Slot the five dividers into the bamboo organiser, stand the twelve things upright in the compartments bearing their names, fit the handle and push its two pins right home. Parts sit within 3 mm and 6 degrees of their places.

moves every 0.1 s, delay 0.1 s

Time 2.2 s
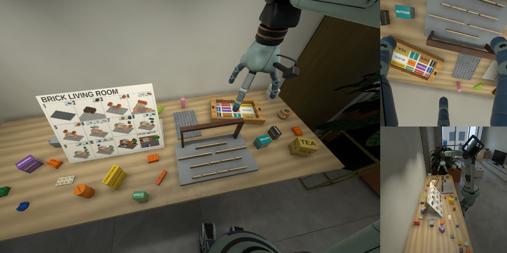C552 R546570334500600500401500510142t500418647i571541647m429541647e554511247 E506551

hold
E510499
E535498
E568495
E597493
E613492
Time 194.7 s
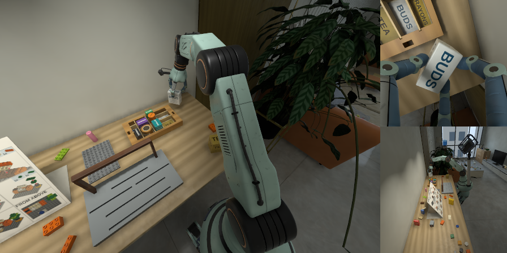C549 R478615410476597504520501598043t500466646i522516645m477516645e520542326 E464549

R477492474499467500500
R477492474499467501500
R477493474499467501500i497493498
R478493475499470501500
R482495480499476500500
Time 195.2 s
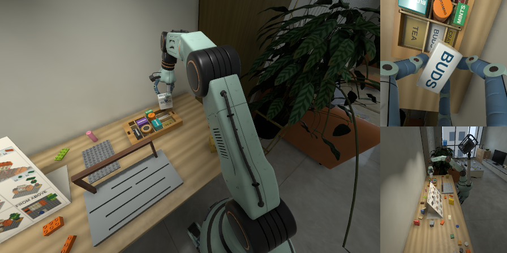C549 R465611395478597488459501591043t500466646i522516645m478516645e514541323 E464549

R488496486499483500500
R495498493499492500500
hold
Ri496495498m504495498
hold
R499502500
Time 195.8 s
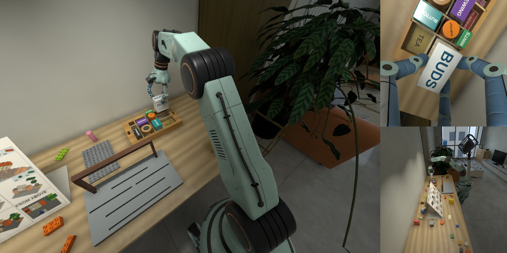C549 R461610390481597483441502581043t500466646i522516645m478516645e511542323 E464549

R499508498500501498500
R499515497501501497500
R499523498501501498500
R500529499
R500530500
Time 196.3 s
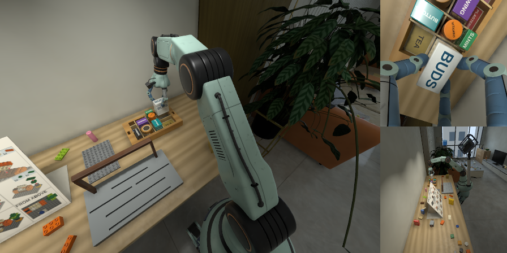C549 R461616389483597484442503581043t500466646i522516645m478516645e510543323 E464549

R500527500
R500519500
R500512500t500507498i498496499m503496499
R500506500t500502500i499498500m501499500
Rt500499500i501501500m499501500
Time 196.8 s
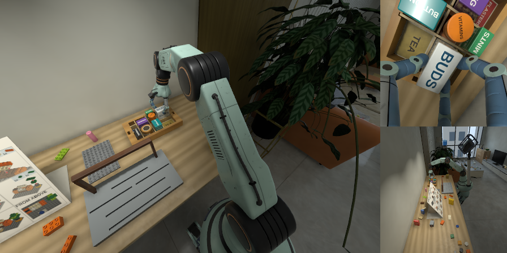C549 R460629389483597484442503582043t500466646i522516645m478516645e509545324 E464549

Rt500497500i503502500m496502500
Rt500495500i505503500m495502500
Rt500494500i510504501m490503501
Rt500497500i509502501m491502501
Rt500499500i507501501
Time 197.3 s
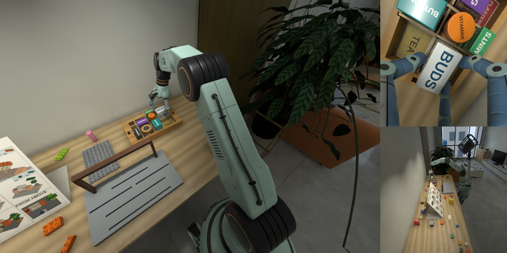C549 R460629389483597484442503582054t500461647i526519645m473518645e509545324 E464549

Rt500501500i504500501m496501501
hold
hold
R500489500
R501476500
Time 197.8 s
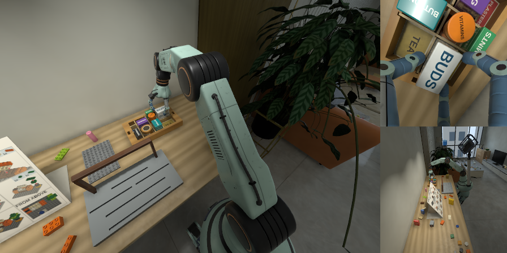C549 R460629389483597484442503582063t500460647i534520647m466520647e509545324 E464549

R502466498
R505464495500500499500t500494500i505503500m494503500
R513474486501502498500t500482500i516509500m484509500
R522486477502504498500m485508500
R530496469502506498500
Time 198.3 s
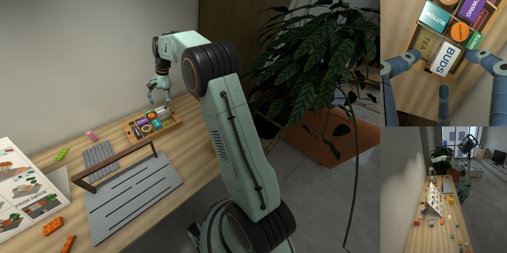C549 R465613385484598486444503583084t500449647i543525647m457525647e512538318 E464549

R533501465502506497500
R535504463502506497500
R535504462501506497500
R536503463501506496500
R536504464502506496500
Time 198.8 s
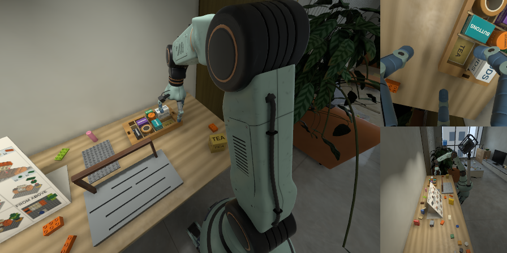C549 R483614366487599492454502589099t500443647i549529647m451528647e523521299 E464549

R537505465502506496500
R538505467501506496500
R541505470501507496500
R543506473501507496500
R544507477501506496500
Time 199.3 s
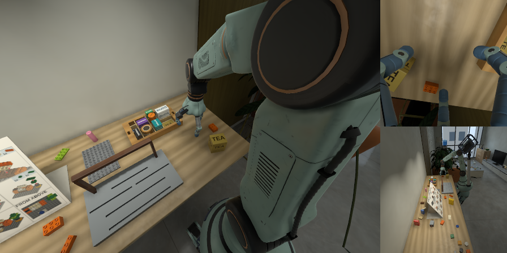C549 R505617348493600497466500594099t500443647i550529647m451528647e532512279 E464549

R546507480501506496500
R545508485501506496500
R544508488501506496500
R535506492501505496500
R525504496500503497500
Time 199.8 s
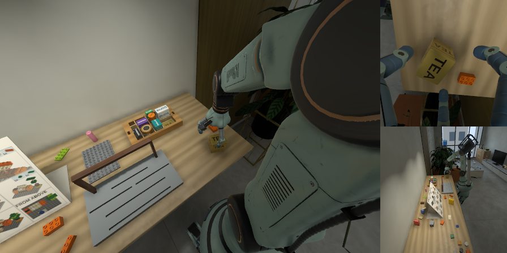C549 R530621338498600500477500597099t500443647i550529647m451528647e536510267 E464549

R512502499
hold
R500500501
hold
R500501500
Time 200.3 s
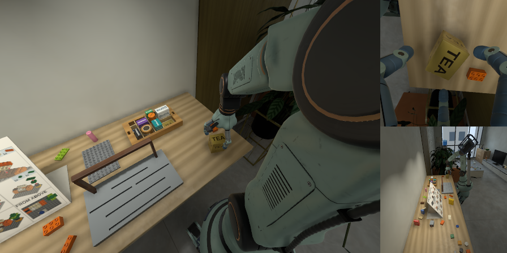C549 R534622338500600500478500598099t500443647i550529647m451528647e536510266 E464549

R500508500
R499515501
R499517501
R500514500
R500508500
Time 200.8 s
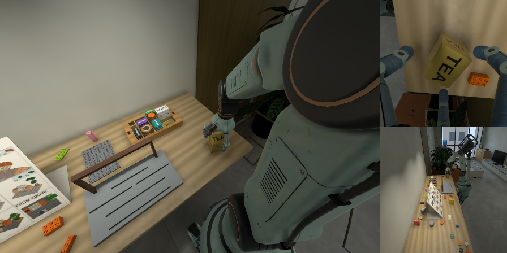C549 R534628338500600500478500598099t500443647i550529647m451528647e536510270 E464549

R500503500
hold
Rt500506500i496497500m504498500
hold
Ri496498500m504498500
Ri495498500m504497500
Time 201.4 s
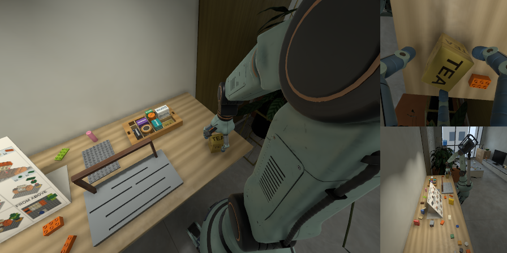C549 R534630338500600500478500598092t500447647i547527647m453527647e535510272 E464549

Rt500502500i496498500m504497500
Rt500504500i496497500m504497500
Rt500505500i496497500m504498500
Rt500505500i496498500m505498500
Rt500505500i500501500m501500500
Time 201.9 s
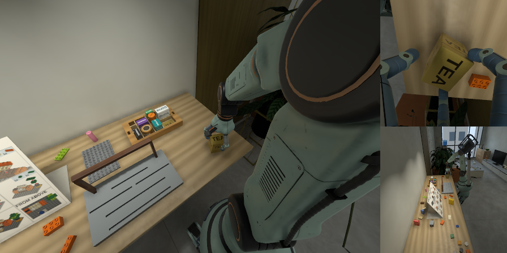C549 R534630338500600500478500598081t500452647i542524647m458524647e535510272 E464549

Rt500505500i500501500
Rt500505500m500501500
Rt500505500
Rt500505500
Rt500505500
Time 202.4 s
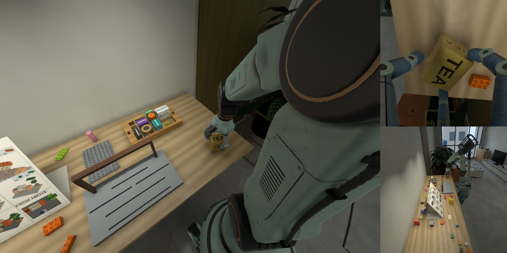C549 R534630338500600500478500598076t500459647i542524647m458524647e535510272 E464549

Rt500505500
Rt500505500
Rt500505500
Rt500505500
Rt500505500
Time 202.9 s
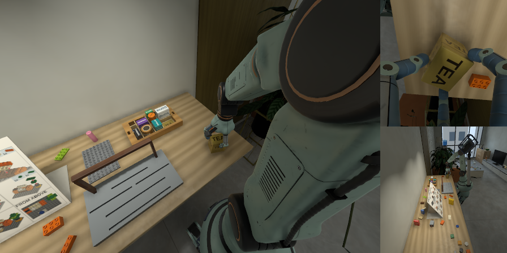C549 R534630338500600500478500598071t500467647i542524647m458524647e535510272 E464549

Rt500505500
Rt500501500i498499500m502499500
Rt500503498i493496499m507496499
Rt500506497i488493498m512493498
Rt500508497i487493498m513493498
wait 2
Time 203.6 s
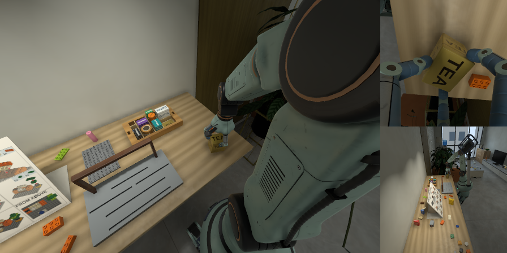C549 R534630338500600500478500598065t500472646i541523646m459523646e535510272 E464549

R499489500
R498478501
R491474506500499500500
R482475514500497500500
R472481522500494500500
